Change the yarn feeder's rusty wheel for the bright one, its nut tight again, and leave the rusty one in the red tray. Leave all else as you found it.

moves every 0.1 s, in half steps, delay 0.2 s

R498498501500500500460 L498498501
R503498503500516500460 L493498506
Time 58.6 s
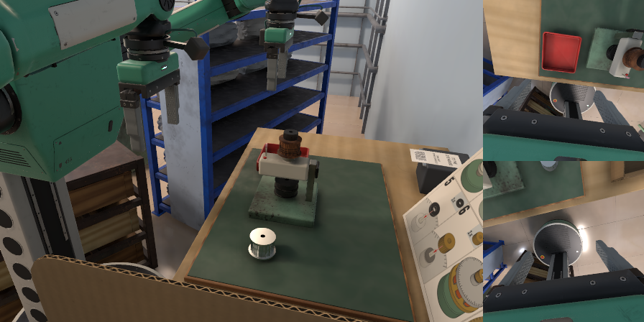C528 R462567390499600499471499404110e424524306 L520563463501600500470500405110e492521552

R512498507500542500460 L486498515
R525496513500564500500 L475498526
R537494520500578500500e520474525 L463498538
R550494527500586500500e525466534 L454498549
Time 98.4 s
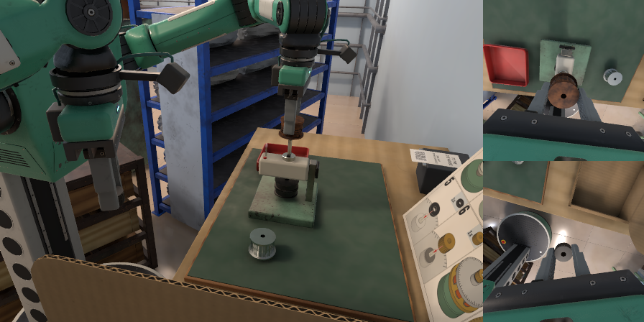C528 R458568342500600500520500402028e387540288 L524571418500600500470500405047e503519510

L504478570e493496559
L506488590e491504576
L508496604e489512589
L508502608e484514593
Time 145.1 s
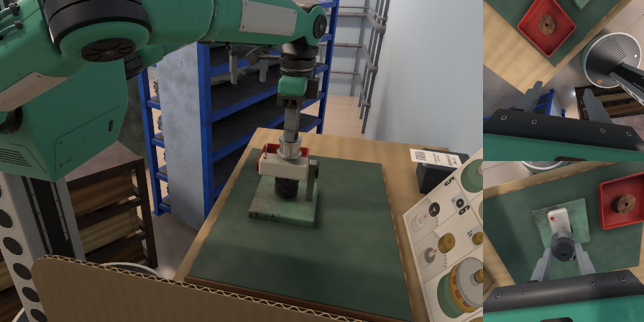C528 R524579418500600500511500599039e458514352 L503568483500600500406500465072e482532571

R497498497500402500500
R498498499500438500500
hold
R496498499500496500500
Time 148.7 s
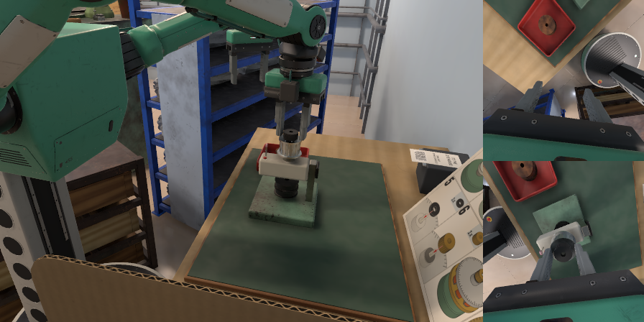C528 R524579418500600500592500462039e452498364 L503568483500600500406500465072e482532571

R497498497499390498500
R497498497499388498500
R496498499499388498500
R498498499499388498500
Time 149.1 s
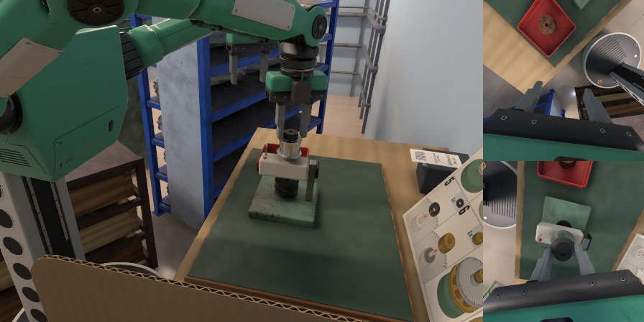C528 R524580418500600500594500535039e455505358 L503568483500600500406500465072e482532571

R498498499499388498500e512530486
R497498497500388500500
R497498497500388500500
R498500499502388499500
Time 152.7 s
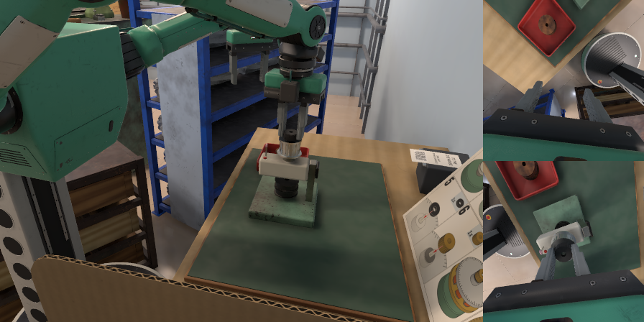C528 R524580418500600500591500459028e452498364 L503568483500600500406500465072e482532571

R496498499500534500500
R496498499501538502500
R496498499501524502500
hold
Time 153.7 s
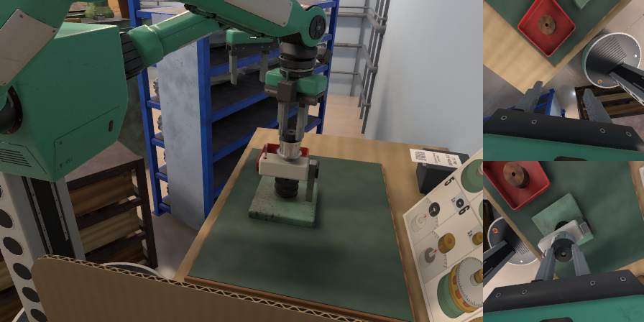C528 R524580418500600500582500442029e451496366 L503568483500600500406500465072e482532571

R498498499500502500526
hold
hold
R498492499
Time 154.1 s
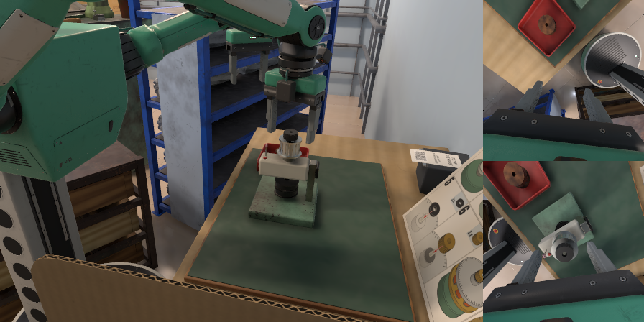C528 R524580418500600500581500441080e451496366 L503568483500600500406500465072e482532571

R498480499
R495466497500498500500
R494456495500496500500
R488454487500494500500
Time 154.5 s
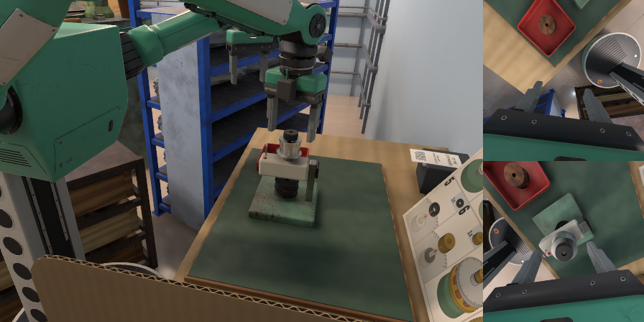C528 R524577418500600500581500441080e450495366 L503568483500600500406500465072e482532571

R475456474500490500500
R460462456500488500500
R444470438500486500500
R434478426500484500500
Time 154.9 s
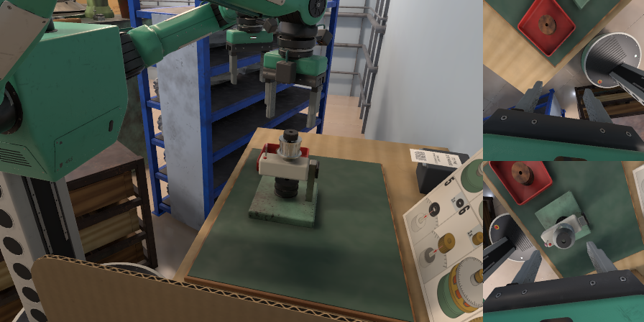C528 R521569415500600500584500446080e445491361 L503568483500600500406500465072e482532571

R428484419500484500500
R428486419500484500500
R428488419500484500500
R434490428500484500500
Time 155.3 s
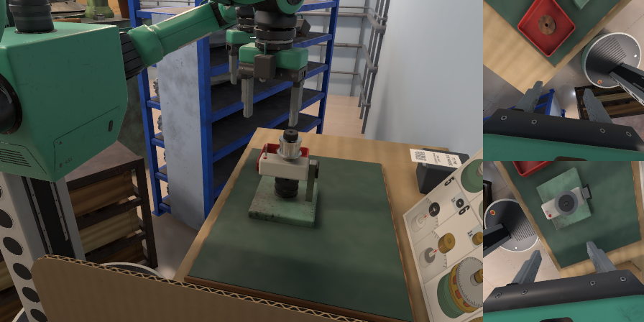C528 R508565400500600500590500456080e432487344 L503568483500600500406500465072e482532571

R444490438500486500500
R456492453500488500500
R472494469498488501500
R484496482498490501500
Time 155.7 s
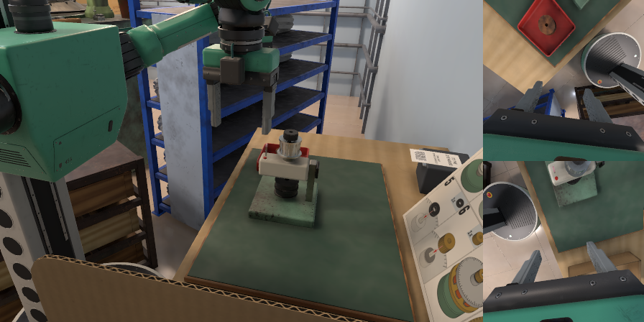C528 R495563386500600501594500466080e420487331 L503568483500600500406500465072e482532571

hold
hold
hold
hold
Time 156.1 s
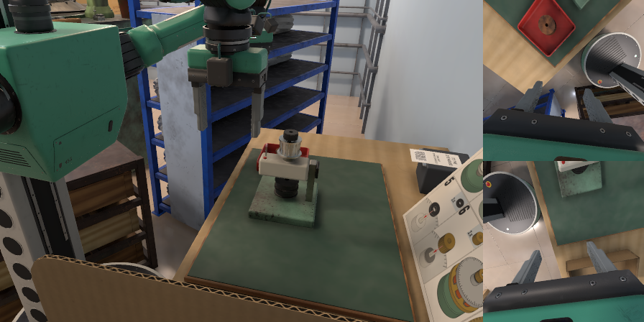C528 R493562382500600500596500471080e418488329 L503568483500600500406500465072e482532571

R496500499
hold
hold
hold
hold
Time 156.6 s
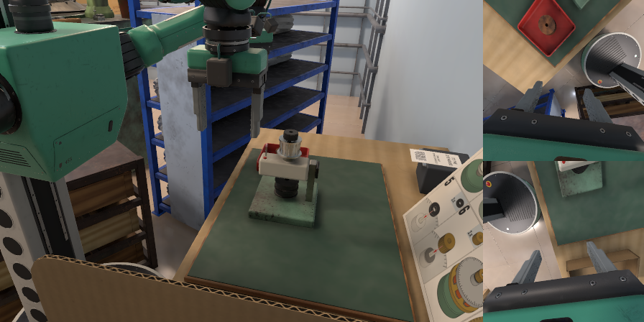C528 R493562383500600500596500471080e418488329 L503568483500600500406500465072e482532571

hold
hold
hold
hold
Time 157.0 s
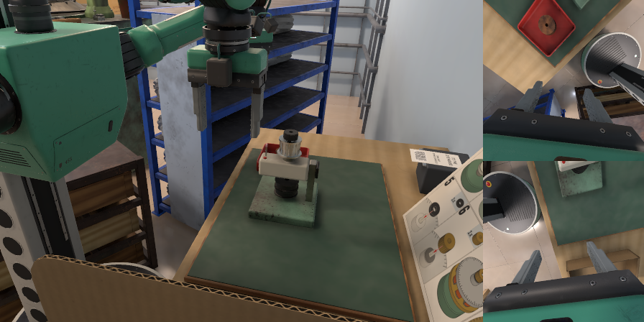C528 R493562383500600500596500471080e418488329 L503568483500600500406500465072e482532571

hold
hold
hold
hold
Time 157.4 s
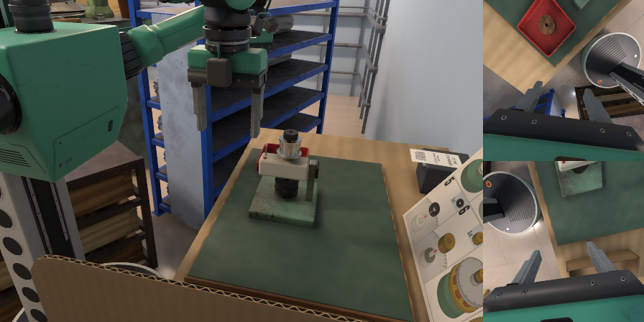C528 R493562383500600500596500471080e418488329 L503568483500600500406500465072e482532571

done
